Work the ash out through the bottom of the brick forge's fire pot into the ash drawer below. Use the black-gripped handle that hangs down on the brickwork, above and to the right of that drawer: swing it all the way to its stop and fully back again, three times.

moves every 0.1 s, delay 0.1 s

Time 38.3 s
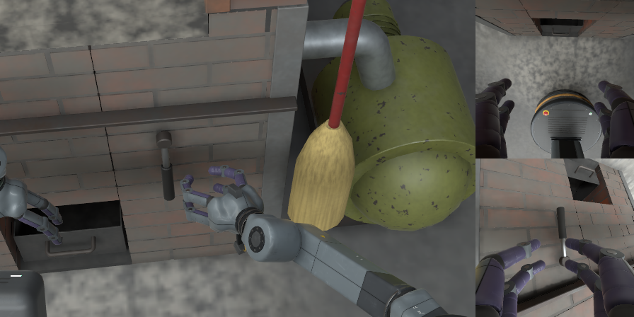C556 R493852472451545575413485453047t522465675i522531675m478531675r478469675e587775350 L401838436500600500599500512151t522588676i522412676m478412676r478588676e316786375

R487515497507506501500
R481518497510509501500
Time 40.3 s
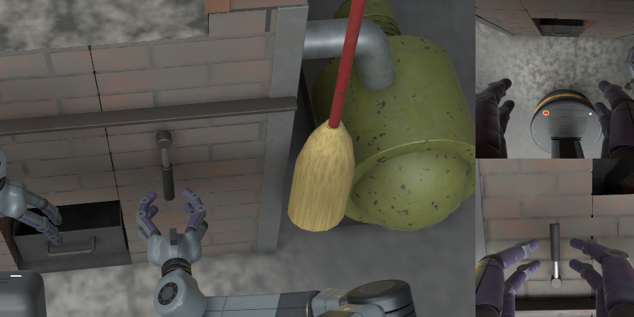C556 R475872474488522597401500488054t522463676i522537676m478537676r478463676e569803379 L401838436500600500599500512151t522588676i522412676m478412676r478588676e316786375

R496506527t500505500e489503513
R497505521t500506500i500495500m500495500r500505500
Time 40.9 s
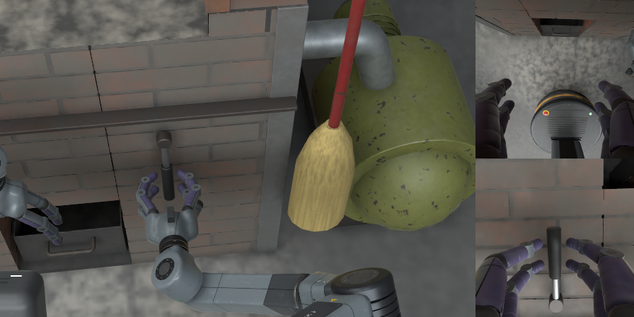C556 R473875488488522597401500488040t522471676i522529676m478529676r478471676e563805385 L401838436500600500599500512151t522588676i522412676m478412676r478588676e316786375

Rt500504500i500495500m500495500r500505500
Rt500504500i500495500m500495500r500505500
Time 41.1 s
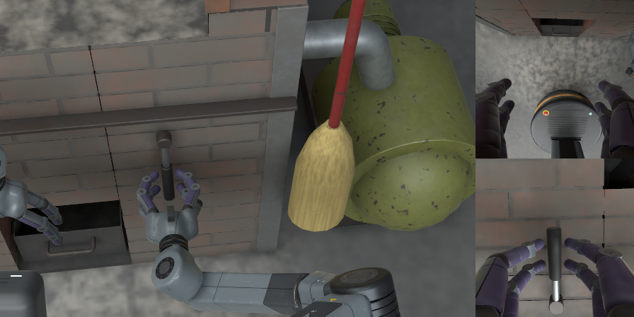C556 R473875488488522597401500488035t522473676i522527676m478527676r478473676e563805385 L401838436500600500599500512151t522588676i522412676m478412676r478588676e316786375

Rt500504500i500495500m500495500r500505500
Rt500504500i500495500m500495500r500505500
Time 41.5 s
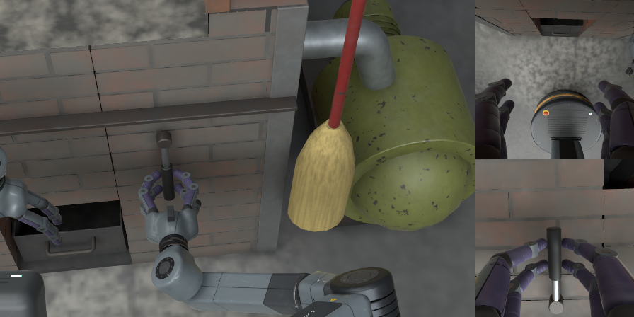C556 R473875488488523597401500488024t522478676i522521676m478521676r478479676e563805385 L401838436500600500599500512151t522588676i522412676m478412676r478588676e316786375

Rt500514495i500478491m500478491r500522491
Rt500526487i500462479m500462479r500539479
R502499501500500497500t500533482i500453471m500453471r500547471
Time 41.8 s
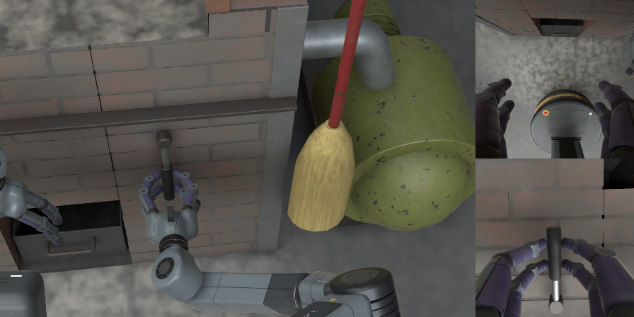C556 R473875488488523597401500488023t522478676i522520676m478521676r478479676e563805385 L401838436500600500599500512151t522588676i522412676m478412676r478588676e316786375

R506499500501500493500
R513498500502500488500t500530484m500455473
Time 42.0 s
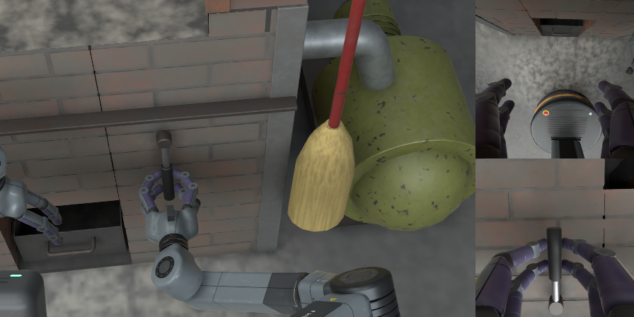C556 R473875489489523597401501488018t522481674i522519675m478519675r478481675e563805385 L401838436500600500599500512151t522588676i522412676m478412676r478588676e316786375

R518497500502500483500
R520495500503500481500r500545473
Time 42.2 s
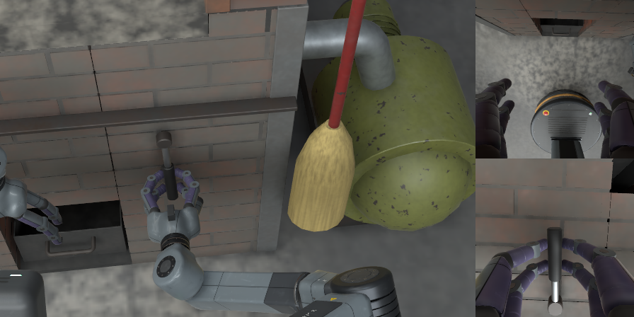C556 R475875489490523597401509488018t522482674i522519675m478518675r478481675e563804385 L401838437500600500599500512151t522588676i522412676m478412676r478588676e316786375

R521493500503500480500
R520491500503500479500e506489499
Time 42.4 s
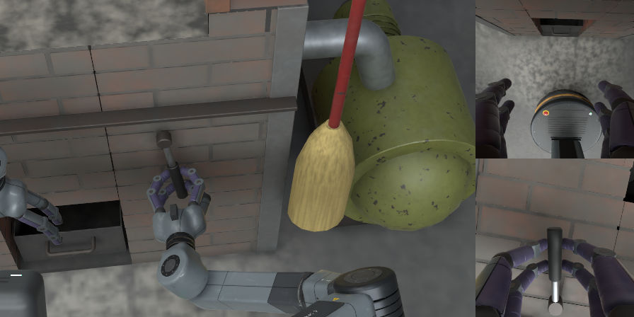C556 R479874490493522597403523488018t522482674i522519675m478519675r478481675e564803384 L401838437500600500599500512151t522588676i522412676m478412676r478588676e316786375

R520490500503501479500
R519488500503501480500
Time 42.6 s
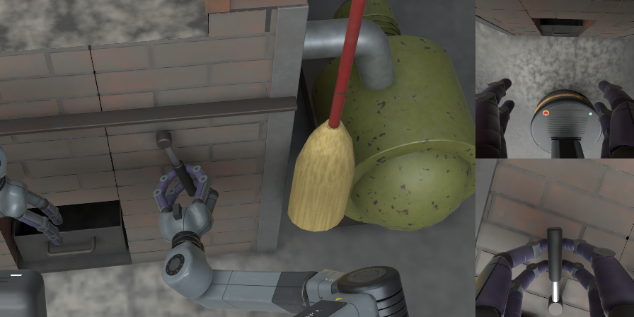C556 R484873490496521598408537489018t522482674i522519675m478519675r478481675e566801384 L401838437500600500599500512151t522588676i522412676m478412676r478588676e316786375

R518487500503500480500
R517486500503500479500
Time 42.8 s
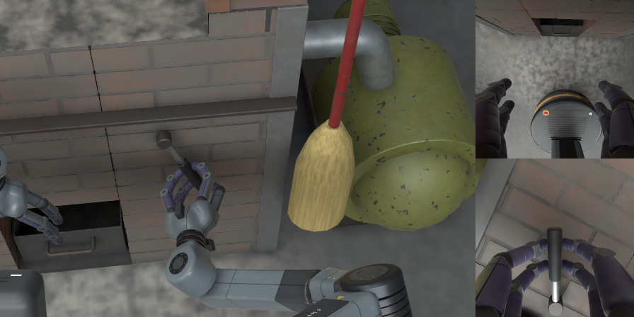C556 R487871491499520598413548490018t522482674i522519675m478519675r478482675e567800384 L401838437500600500599500512151t522588676i522412676m478412676r478588676e316786375

R516484500503500479500
R515483500503500480500
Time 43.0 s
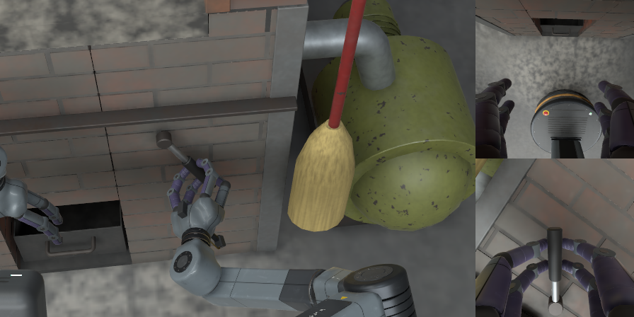C556 R492868491502518598423563490018t522482674i522519675m478519675r478482675e568798383 L401838437500600500599500512151t522588676i522412676m478412676r478588676e316786375

R514482499503500480500
R511483499503501482500
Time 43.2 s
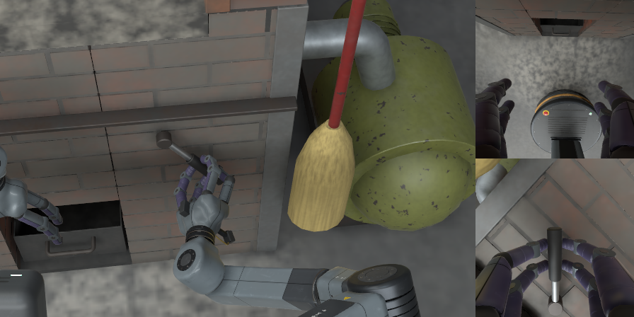C556 R495865492504516599433574491018t522482674i522519675m478519675r478482675e569796382 L401838437500600500599500512151t522588676i522412676m478412676r478588676e316786375

R508486499502501486500e502494500
R505490498502500491500e502494500
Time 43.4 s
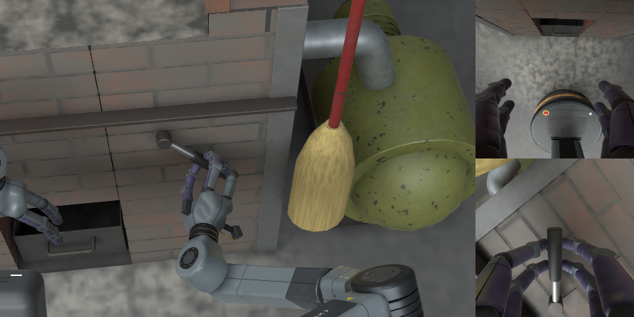C556 R497862492507513599444582493018t522482674i522519675m478519675r478482675e570795381 L401838437500600500599500512151t522588676i522412676m478412676r478588676e316786375

hold
R503492498
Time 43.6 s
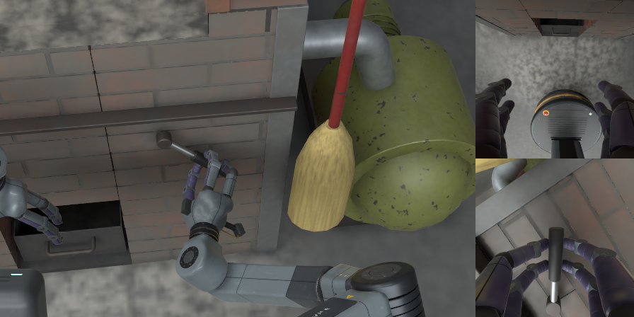C556 R498862492507513599448585493018t523484673i522521675m478519675r478482675e570794382 L401838437500600500599500512151t522588676i522412676m478412676r478588676e316786375

hold
hold
R501494497501501501500
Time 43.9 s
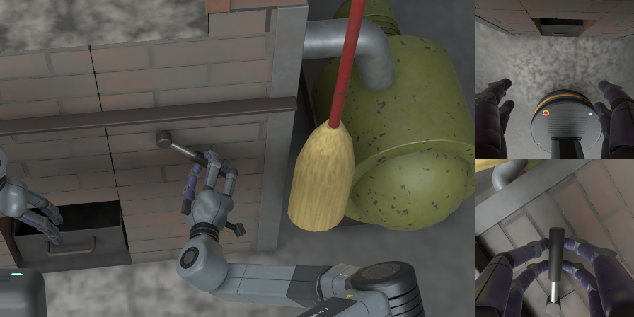C556 R498862492507512599449585493017t523485673i522521676m478519675r478482675e570794382 L401838437500600500599500512151t522588676i522412676m478412676r478588676e316786375

R499498497500501505500
R495504497499500510500
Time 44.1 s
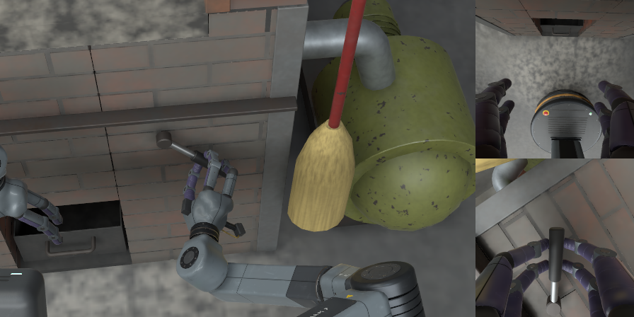C556 R498862492507513599447585493017t523484673i522521675m478519675r478483675e570794382 L401838437500600500599500512151t522588676i522412676m478412676r478588676e316786375

R490510496499500516500
R487512495499501519500
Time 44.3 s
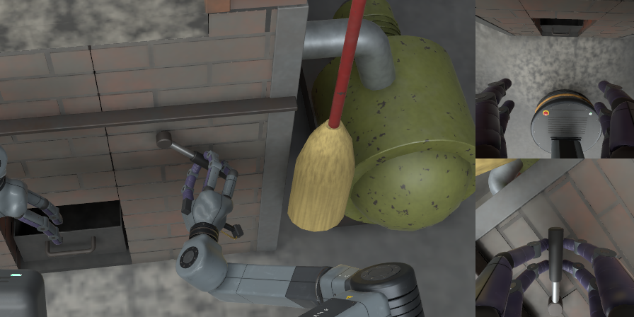C556 R497863492506514599441580492017t522484673i522520675m478519675r478483674e570795382 L402838437500600500599500512151t522588676i522412676m478412676r478588676e316786375

R486511495498501520500
R486509495498500520500
